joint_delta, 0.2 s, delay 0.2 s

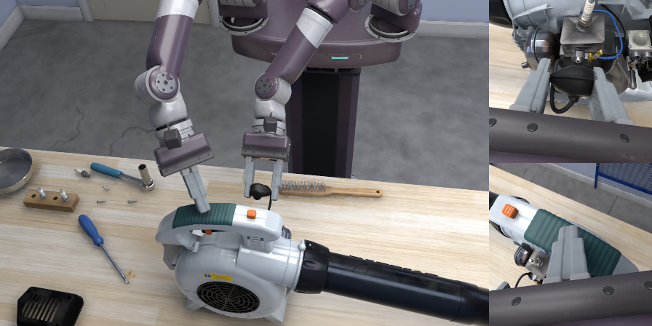R joints 4 49 -5 68 44 39 113, 708 -133 373, 58 40 -71, 58 -82 1, 0. L joints -37 8 94 26 91 -31 111, 576 -57 244, 85 0 -53, 0 -100 0, 46. Torso joints 885. Camera 1258 125 1180, -62 -19 -76, -19 98 -9

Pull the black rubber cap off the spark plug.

R498506502497492501505500 L500508487511499498508538
